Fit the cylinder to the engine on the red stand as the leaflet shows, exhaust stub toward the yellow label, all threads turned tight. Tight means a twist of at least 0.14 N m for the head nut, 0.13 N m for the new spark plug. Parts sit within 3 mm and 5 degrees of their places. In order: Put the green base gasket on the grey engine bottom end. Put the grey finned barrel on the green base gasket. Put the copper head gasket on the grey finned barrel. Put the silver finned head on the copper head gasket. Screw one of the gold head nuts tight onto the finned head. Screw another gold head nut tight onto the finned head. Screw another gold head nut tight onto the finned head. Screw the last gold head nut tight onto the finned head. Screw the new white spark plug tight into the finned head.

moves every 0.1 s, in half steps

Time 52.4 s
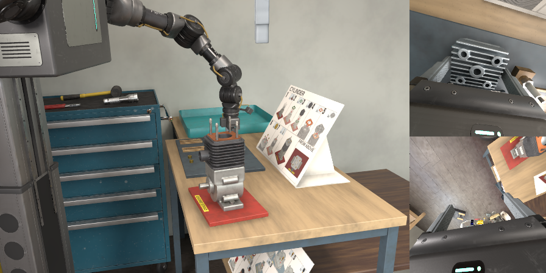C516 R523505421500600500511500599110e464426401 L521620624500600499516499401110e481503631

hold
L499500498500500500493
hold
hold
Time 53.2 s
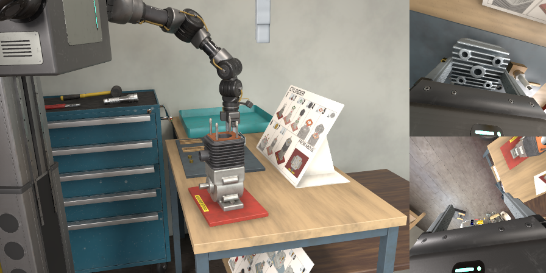C516 R523505422500600500511500599110e464426401 L521611623500600500517500401100e481497634

L493396464500498500500
L492398446
L489410430498498501500
L490420416
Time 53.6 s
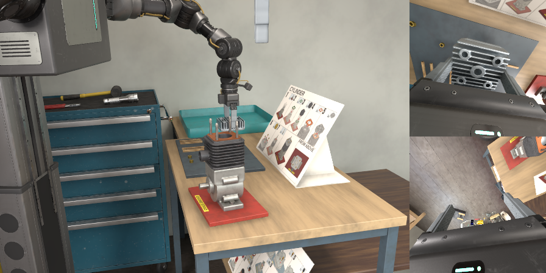C516 R523505421500600500512500599110e464426401 L519592611500600500518500402100e479485638

L488430407501498502500e521460479
L489438399500496500500e531464468
L488444394
L483448393498498501500
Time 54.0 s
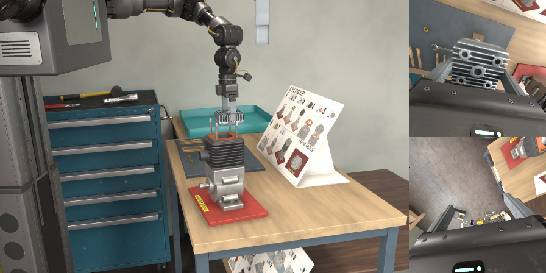C516 R523505421500600500511500599110e464426401 L517580591500600500520500402100e484478633

L486446396
L486450396500498500500
L488450394500498500500
Re501500502 L489448396500498500500e541470425
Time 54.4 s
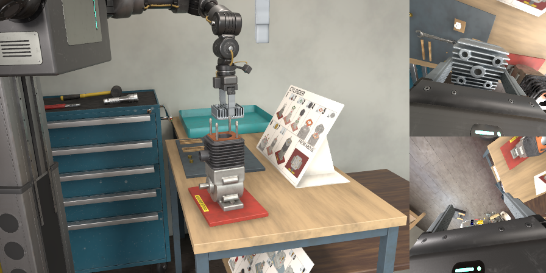C516 R523505422500600500511500599110e464426401 L514570569500600500522500402100e492474621

L489446396500498500500e538464422
L487444397498496501500e533464419
L487442397e529456414
L487444400500498500500e523446408
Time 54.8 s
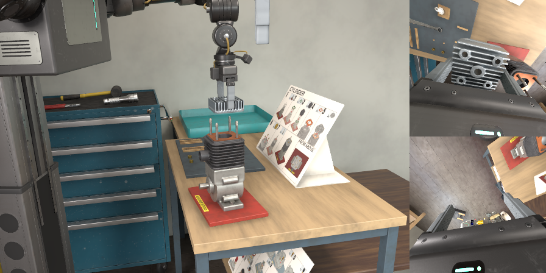C516 R523505421500600500511500599110e464426401 L512561551500600500524500403100e500467605

L490442397500498500500e518446405
L489448399e513462409
L489452396500498500500e509468407
L488462391e503458397
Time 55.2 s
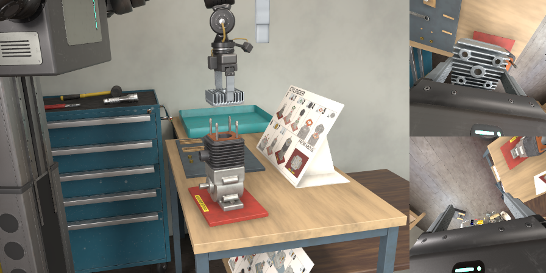C516 R523505421500600500511500599110e464426401 L510549527500600500526500403100e503458585

L488482394500498500500e499470395
L490506400499498498500e498498401
L490526419e500522421
L494536447497498500500e502532451
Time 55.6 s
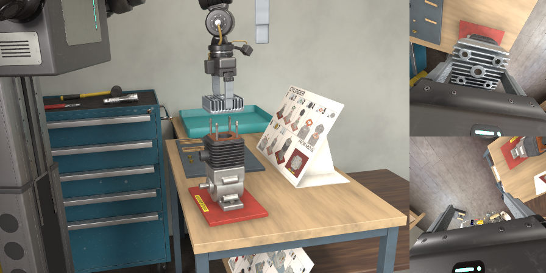C516 R523505421500600500511500599110e464426401 L508552507500600500527500404100e503456564

L497530476e502526475
L499514496e501510492
L498500501
hold
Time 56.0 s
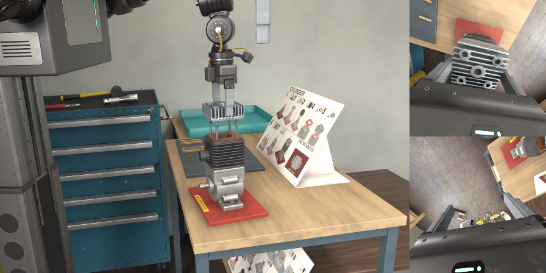C516 R523505422500600500511500599110e464426401 L508556506500600499527499404100e503460561

hold
hold
L501504502
L503512503
